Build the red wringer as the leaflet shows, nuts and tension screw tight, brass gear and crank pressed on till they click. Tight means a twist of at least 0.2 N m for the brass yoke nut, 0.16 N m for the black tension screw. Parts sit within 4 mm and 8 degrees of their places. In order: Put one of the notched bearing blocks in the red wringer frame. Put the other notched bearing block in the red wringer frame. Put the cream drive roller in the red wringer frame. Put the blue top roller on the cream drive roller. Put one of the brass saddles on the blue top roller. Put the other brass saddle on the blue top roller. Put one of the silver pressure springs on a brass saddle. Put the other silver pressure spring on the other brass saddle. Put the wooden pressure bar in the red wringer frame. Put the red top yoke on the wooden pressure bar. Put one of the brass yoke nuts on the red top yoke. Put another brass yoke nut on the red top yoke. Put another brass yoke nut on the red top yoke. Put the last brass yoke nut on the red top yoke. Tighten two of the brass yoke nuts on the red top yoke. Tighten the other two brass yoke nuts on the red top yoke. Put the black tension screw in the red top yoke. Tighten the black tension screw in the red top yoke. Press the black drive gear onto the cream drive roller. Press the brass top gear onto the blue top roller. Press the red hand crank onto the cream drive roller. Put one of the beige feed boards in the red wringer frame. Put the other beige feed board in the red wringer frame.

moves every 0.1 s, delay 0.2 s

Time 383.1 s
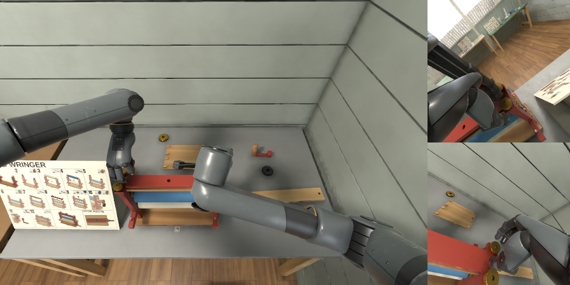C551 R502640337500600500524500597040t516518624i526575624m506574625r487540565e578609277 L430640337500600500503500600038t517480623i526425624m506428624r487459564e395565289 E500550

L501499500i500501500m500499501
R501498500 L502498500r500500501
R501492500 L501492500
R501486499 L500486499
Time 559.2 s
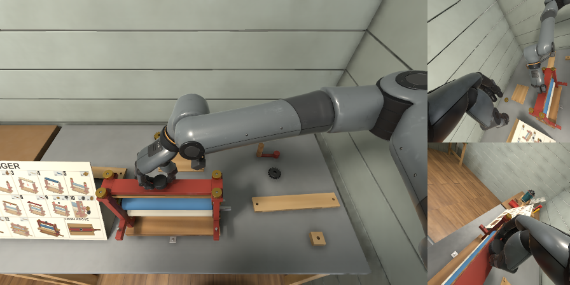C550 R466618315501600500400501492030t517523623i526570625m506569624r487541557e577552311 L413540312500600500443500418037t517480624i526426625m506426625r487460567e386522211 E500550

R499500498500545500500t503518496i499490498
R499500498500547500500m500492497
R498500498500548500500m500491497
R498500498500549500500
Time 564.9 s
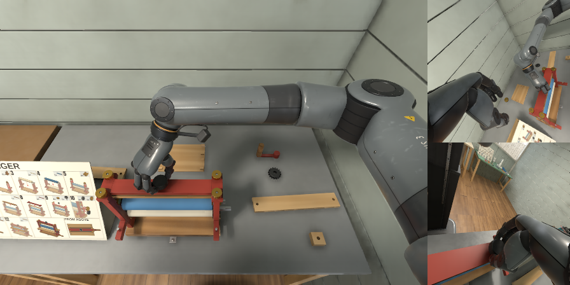C551 R466618315500600500432500427030t517523623i526570624m506569624r487540563e564556313 L413540312500600500443500418037t517480624i526426625m506426625r487460567e386522210 E500550

R500500500500518500500t502523494e513493499
R500500500500529500500t502524493i499488497m500490496r500501497
R500500500501537500500
R500500500501540501500t503524493
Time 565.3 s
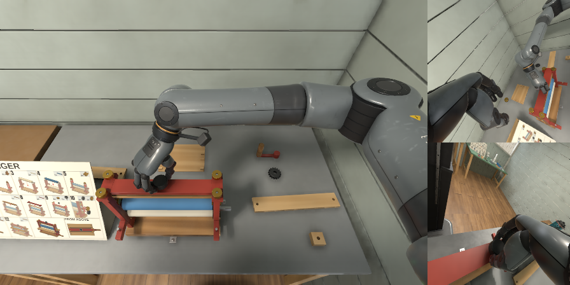C551 R466618315501600500419501441030t516523623i526570624m506569624r487540559e569553312 L413540312500600500443500418037t517480624i526426625m506426625r487460567e386522210 E500550

R500500500500539501500r500501499e518496495
R500500499499537501500
R499500498500540501500
R499500498500544500500t504522494m500490497r500501499
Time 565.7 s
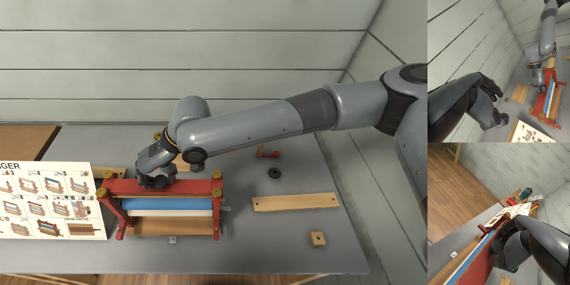C550 R466619315501600500400501496030t515523623i526570624m506569624r487541557e577551311 L413540312500600500443500418037t517480624i526426625m506426625r487460567e386522211 E500550

R498500498500547500500
R498500498501548500500
R498500499501549500500e471526501
R497500499500549500500
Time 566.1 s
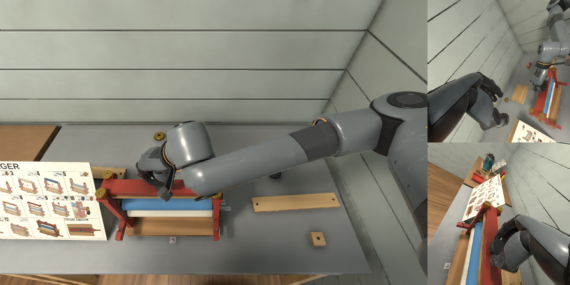C551 R465618315501600499414501552030t515523623i526570624m506569624r486542556e577561309 L413540312500600500443500418037t517480624i526426625m506426625r487460567e385521210 E500550

R498499499500542500500t505521495i499489498
R498499498501531500500e470511500
R498499498501518499500t506520495m500490497
R498499498500507499500t506519495i499490497m500491497
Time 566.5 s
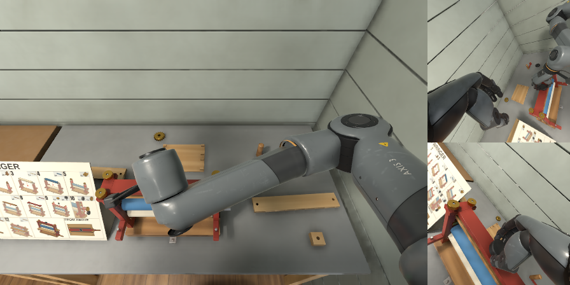C551 R465619315499600500473500596030t515523623i526570625m506569624r486543556e561573309 L413541312500600500443500418037t517480624i526426625m506426625r487460567e385522210 E500550

Rt506518496i499490497
Rt505517496i499491497
Rt504515497i499491498m500492498
Rt502507499i500496499m500496499
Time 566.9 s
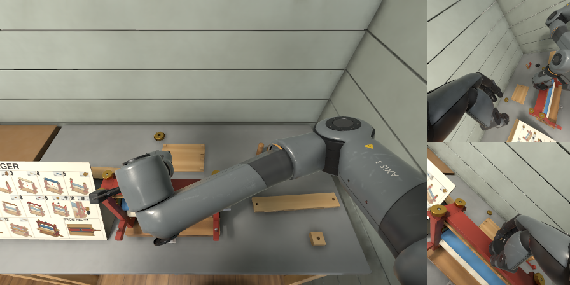C551 R465618315499600500484500599030t516523623i526570625m506570624r486543556e559573309 L413540312500600500443500418037t517480624i526426625m506426625r487460567e385521210 E500550

Rt499500500i500500501m500501500
Rt500499500i500501500
Rt500498500i500502500m500502500
R498500499t501498500m500502500
Rt500496500i500504500m500503500
